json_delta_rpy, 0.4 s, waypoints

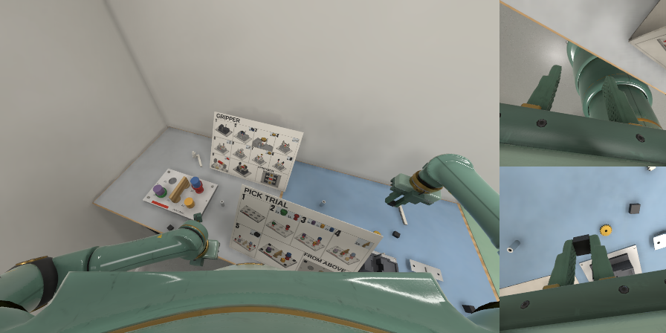R 362 -526 172, 1 1 -100, -49 -87 -1, 19. L 201 152 86, 0 1 -100, -7 -100 -1, 54. Base. Head 0 53. Camera 96 0 738, 60 0 -80, 0 -100 0

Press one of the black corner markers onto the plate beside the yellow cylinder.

{"right": {"position": {"x": 0.2, "y": -0.1, "z": -0.4}, "grip": 0.09}, "left": {"position": {"x": 0.0, "y": -0.1, "z": 0.0}}, "base": {"forward": 5.0, "left": 35.9, "turn_left": 1.1}, "head": {"pan": 0.1, "tilt": 0.0}}
